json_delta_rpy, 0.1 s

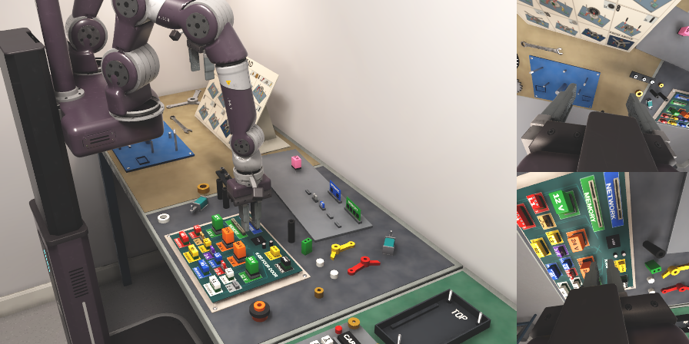R 233 -416 89, -1 -1 -100, 100 -10 0, 18. L 387 146 289, 0 0 -100, 0 -100 0, 94. Base. Camera -301 -1407 846, 43 76 -48, 86 -51 -3

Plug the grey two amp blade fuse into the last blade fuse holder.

{"right": {"position": {"x": 27.8, "y": 10.6, "z": 0.0}, "rotation": {"roll": 0.1, "pitch": -0.2, "yaw": -0.4}}}
